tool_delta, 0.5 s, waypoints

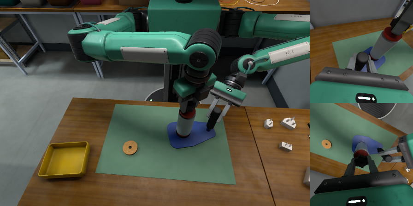R 98 424 320, -1 100 0, 88 1 48, 37. L 201 506 328, -50 57 -65, -79 0 61, 30. Base. Camera 621, -2 79 62, 100 3 0

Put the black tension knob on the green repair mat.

R502500473500500506488 L500500500500500500486 B500500500
